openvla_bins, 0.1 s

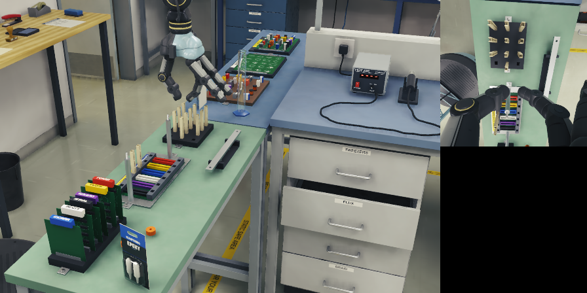R -102 -149 1494, 1 89 45, 94 14 -31, 14, tips 0 -19 176, 30 122 160, 0 18 178, -30 124 157. Camera 1470, 0 -89 -46

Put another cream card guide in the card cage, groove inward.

135 131 141 128 127 128 23 128 128 128 128 128 128 128 128 128 128 128 128
